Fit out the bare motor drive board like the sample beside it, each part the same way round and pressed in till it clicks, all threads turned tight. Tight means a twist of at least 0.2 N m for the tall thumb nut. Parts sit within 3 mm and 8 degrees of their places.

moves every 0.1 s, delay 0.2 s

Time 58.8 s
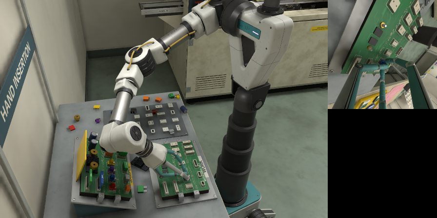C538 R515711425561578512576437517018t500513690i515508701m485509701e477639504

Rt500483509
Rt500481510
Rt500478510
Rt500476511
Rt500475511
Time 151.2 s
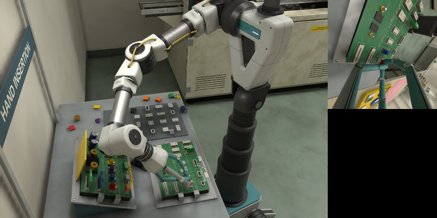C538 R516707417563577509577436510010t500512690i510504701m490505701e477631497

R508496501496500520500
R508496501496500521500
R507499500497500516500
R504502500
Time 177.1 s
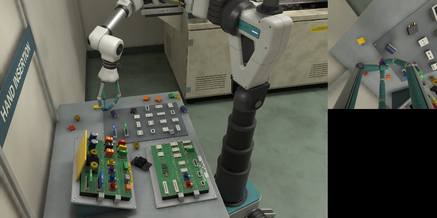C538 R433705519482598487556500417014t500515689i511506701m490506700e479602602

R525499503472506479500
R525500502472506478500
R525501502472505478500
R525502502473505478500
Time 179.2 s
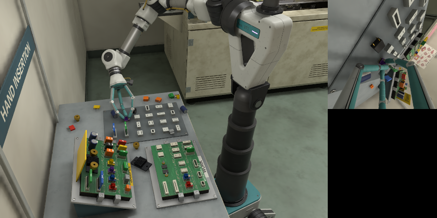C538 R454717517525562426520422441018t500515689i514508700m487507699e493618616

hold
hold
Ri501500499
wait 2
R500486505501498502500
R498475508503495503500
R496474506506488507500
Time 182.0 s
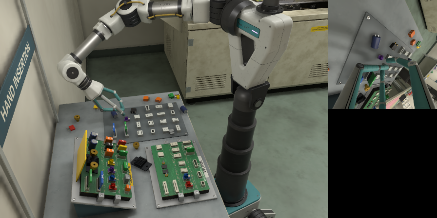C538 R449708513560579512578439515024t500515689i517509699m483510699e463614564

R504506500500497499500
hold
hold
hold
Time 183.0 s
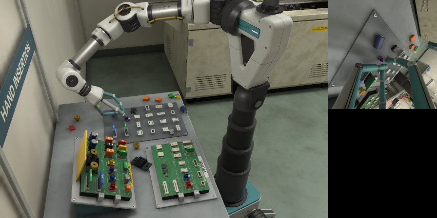C538 R450711513561577518574436522019t500513691i515508699m485509699e462616559

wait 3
R503504501500501500500
R504509502500502500500
R505513503500503500500
R505514502500503500500
R505512501
R505509501
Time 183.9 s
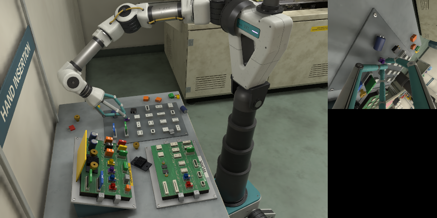C538 R451714514562577517574436520019t500513691i515508699m485509699e462618559

hold
hold
hold
hold
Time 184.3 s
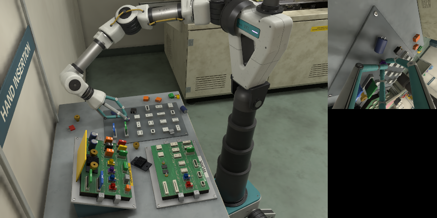C538 R452717514562577516574436520019t500513691i515508699m485509699e463620560

Ri496498501m504498501
hold
Ri495498501m505497501
Ri494497500m506497500
Ri494497499m506497499
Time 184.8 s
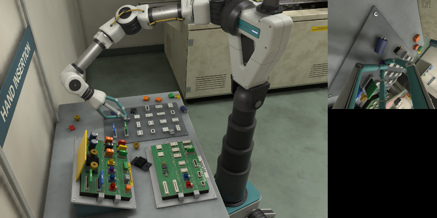C538 R452718514562577516574436520014t500513691i512507700m488507700e463620560

Ri493496498m508496498
R501499499i491496497m509495497
Ri490496497m510495496
Ri489497496m511496496
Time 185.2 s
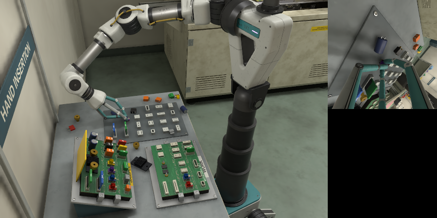C538 R452717514562577516574436520011t500513691i510505701m490505701e463620560

Ri488498496m512498496
Ri488499496m512499496
hold
hold
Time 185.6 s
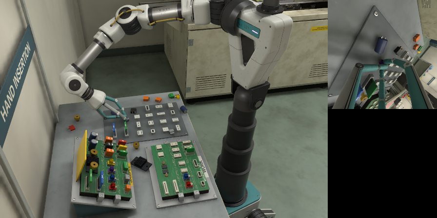C538 R452717514562577516574436520010t500513691i510504700m491504700e463620560

R502495500
R502491500
R502488500
R502487500
R502490500
hold
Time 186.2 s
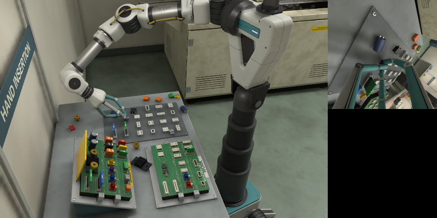C538 R452715514562577516574436520010t500513691i510504700m491504700e463619560

hold
hold
hold
hold
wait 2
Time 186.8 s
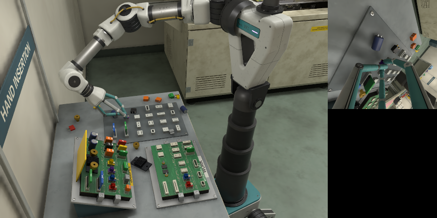C538 R452714514562577516574436520010t500513691i510504700m491504700e463617561

R507485497
R515474493
R533472481500501500500e500483512
R550479468e500487507
R561486456e499493499
R565490449501501500500e498497491
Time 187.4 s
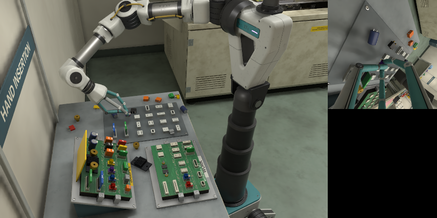C538 R456708512562577516574436520010t500513691i510504700m491504700e463614564

R564491445501502500500e496500481
R562492443
R559491439
R556492437500502500500
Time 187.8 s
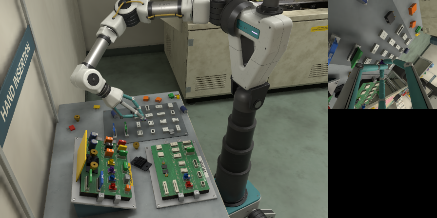C538 R475705498562577516575436518010t500513691i510504700m491504700e462612562

R552492434
R549492431500502500500
R545492429e502506443
R541492427500502500500e505505439
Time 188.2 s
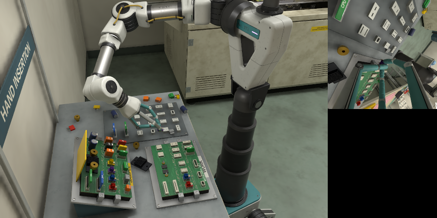C538 R491703481562577516575436517010t500513691i510504700m491504700e461613549

R536492425e509505436
R532494426500502500500e512505436
R524500432e515508441
R517507442
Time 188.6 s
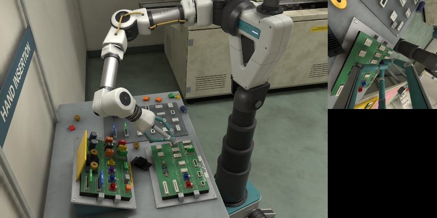C538 R507700455562577515575436515010t500513691i510504700m491504700e462615529

R510517461
R506523479499501501500
R503520493
R501512499
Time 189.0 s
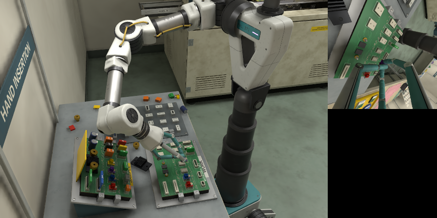C538 R513702436562577515575436514010t500513691i510504700m491504700e467618510

hold
hold
hold
hold
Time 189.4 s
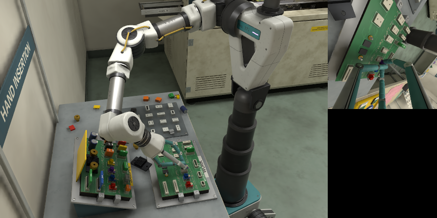C538 R513707434562577514576437514010t500513691i510504700m491504700e469621509

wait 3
R503498500499500507500
R506497500498500514500
R508495501497500520500
R508496501497500521500
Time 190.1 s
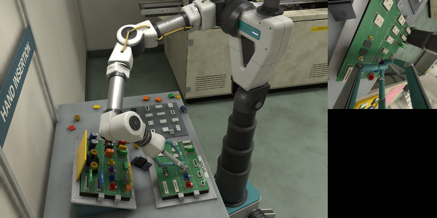C538 R513707434559579513578439514010t500513691i510504700m491504700e468620509

R506498500497500516500
R503502500
R502503500
hold
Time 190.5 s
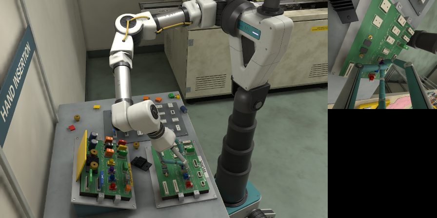C538 R514707434542590510589457516010t500513691i510504700m491504700e467610509

R503501500
R504500500
R505500500
R505499500
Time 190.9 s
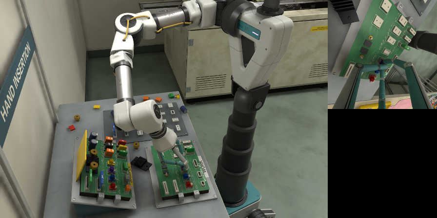C538 R514708434540591510589458516010t500513691i510504700m491504700e467609509

hold
R503500500500500499500
R501501500501500496500
R498503499502500491500
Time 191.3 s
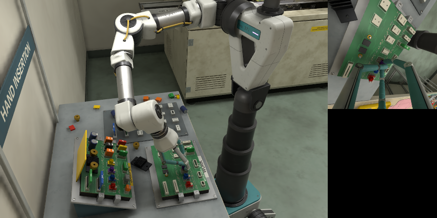C538 R515708434541591510589458516010t500513691i510504700m490504700e467609508

R496505499502500488500
R496506499503500485500
R495507499503500484500
R496508499503500484500
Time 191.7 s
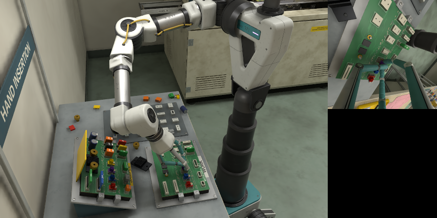C538 R515709434549587511585450516010t500513691i510504700m491504700e467613509

R497508499502500488500
R498507499501500492500t500499501
R500505500500500499500t500497502i488497496
R501503500499500503500t500496503
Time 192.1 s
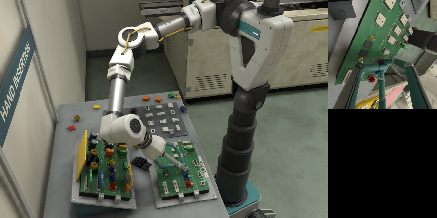C538 R514710434562577514576436514011t500514690i510506700m491505700e469622508

R502503500499500505500t500494504i490497497m512496496
Rt500493504
Rt500492504
hold
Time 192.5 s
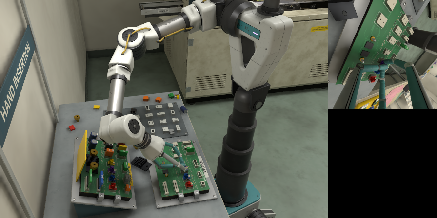C538 R513710434561578513577437514011t500514691i510506700m491506700e469623508

hold
hold
Rt500499500i505504500m495503500
Ri504503499
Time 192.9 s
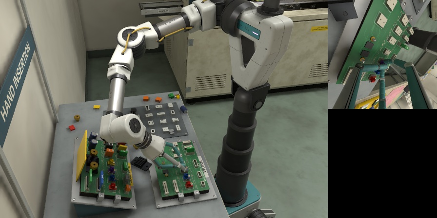C538 R513710434561578513577438515011t500513691i510505700m491505700e469622508

Rt500499500i504503499m496503499
Rt500497502i503502500m497502500
Rt500495504i501500501m500501500
Rt500494504i500499501m500500501
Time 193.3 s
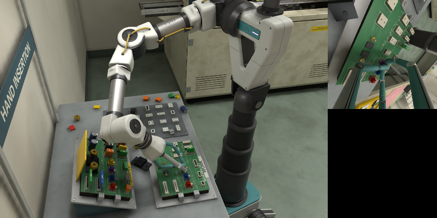C538 R513710434561579513577438515019t500515689i515509699m486508699e469622508

Rt500493504m501499501
Rt500491505i499499500
Rt500490505i499500500
Rt500490505
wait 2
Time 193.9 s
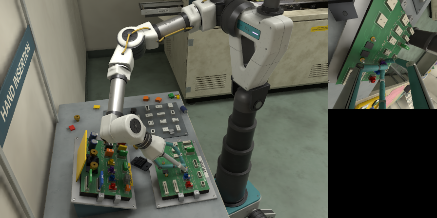C538 R513710434561578513577438515018t500514690i514508700m487508701e469622508

R502505500t500490505
R502507500
R502509501
R502510501t500489506
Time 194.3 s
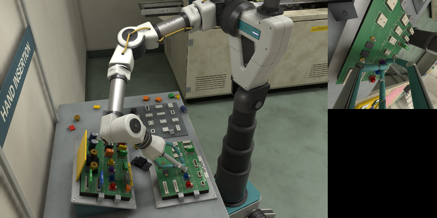C538 R513710434561578513577438515017t500513690i514508700m487508701e469622508

Rt500487507
Rt500484508
R504507501t500481510
Rt500479510
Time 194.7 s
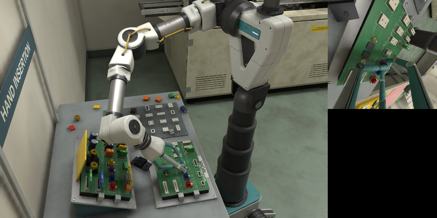C538 R513711434561578513577438515019t500516689i514508700m487508701e469623508

Rt500477510
Rt500475510
R504509501
R502510501t500477510
R502512501t500479510
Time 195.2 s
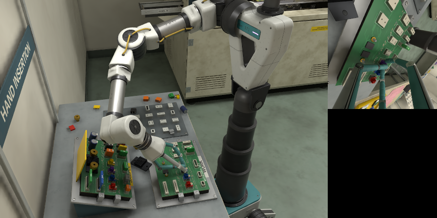C538 R513711434561578513577438515017t500512691i514508700m487508701e469623508

R503513502t500479509
R503514502t500479510
Rt500478510
Rt500478510
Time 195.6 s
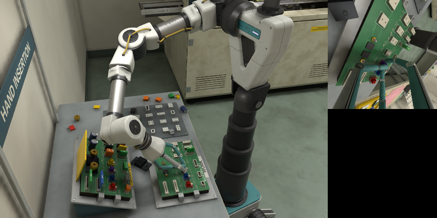C538 R513711434561578513577438515018t500514689i514508700m487508701e469623508

Rt500476511
Rt500475511
Rt500475511
R504509502
R504503502
R503495502
R499484504500498501500
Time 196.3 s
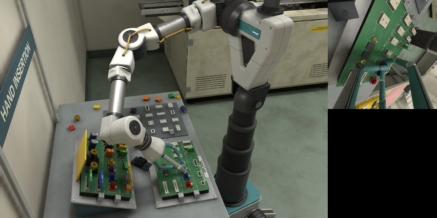C538 R513712434561578513577438515019t500516688i514508700m487508701e469624508

R493477509497495500500
R490480521491488498500t500487506
R493487534485481496500t500503500
R497494544481475495500t500517494
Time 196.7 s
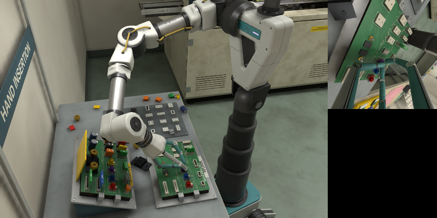C538 R513708435561578514577438516009t500500696i514508700m487508701e468621509

R499499549480473495500t500516493i501501500m499501499
R499500550479472494500t500510495
R499501550479472494500m498501499e493502547
R500501550479471494500i501500499e495502547
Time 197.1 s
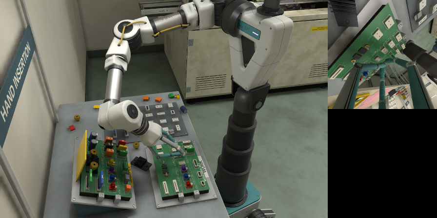C538 R511705447561578513567440545014t500509693i514508700m487508700e464620522

R500501549479471494500
R500502549479472494500
R499502549478472493500
R499501550478472493500
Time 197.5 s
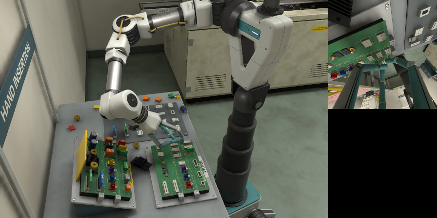C538 R510705463562577514544451575019t500513691i515509699m485509699e462621537

R499501550478472493500
R500501550478472494500
R499501549478472494500
R500501550478472494500
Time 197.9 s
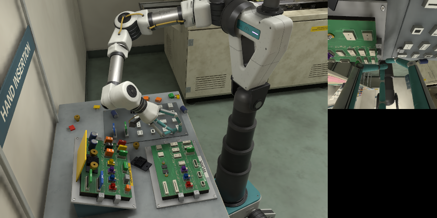C538 R509706479563576515514470594019t500513691i515509699m485509699e463623553

R500501549478472493500
R499501549478473493500e513497545
R499501549478473493500
R499501550478473493500
